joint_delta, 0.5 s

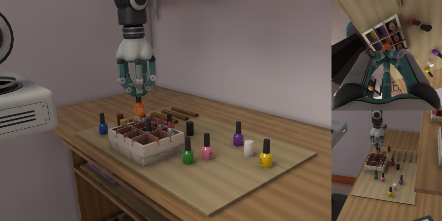R joints -9 10 129 0 41 87, 451 60 1042, 0 0 -100, 21 -98 0, 10, tips 0 -13 146, 12 -4 146, 8 10 146, -8 11 146, -13 -4 145. Torso joints 766. Base. Camera -30 -738 1270, 56 78 -30, 80 -59 -5

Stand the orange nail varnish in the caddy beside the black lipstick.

R499553506501442500490t500510494i489504493m492490492r508488492l511503494 B500500500
